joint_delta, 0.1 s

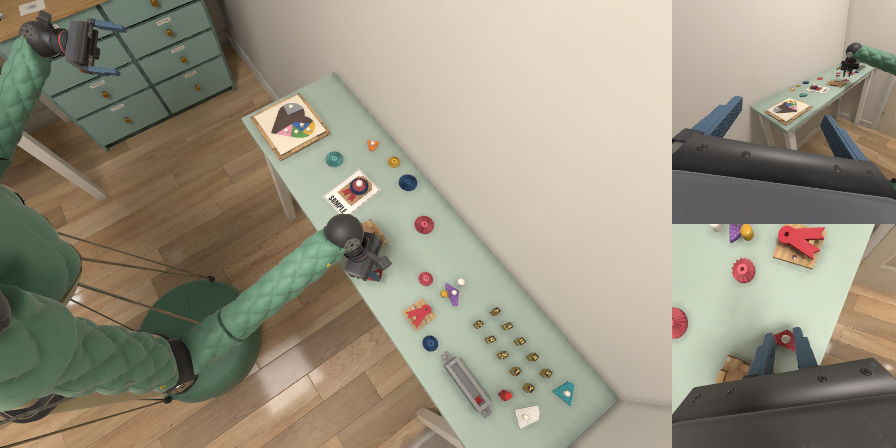R joints -5 2 20 114 -21 -94 55, 534 -532 44, 10 -48 -87, -98 -19 0, 26. L joints -12 22 23 117 105 -73 91, 570 371 267, 49 -87 -7, -82 -43 -37, 110. Torso joints 901. Base. Camera 288 -581 936, 30 23 -92, 59 -81 -1

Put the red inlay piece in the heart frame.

R497498500489499514505500 B500500500
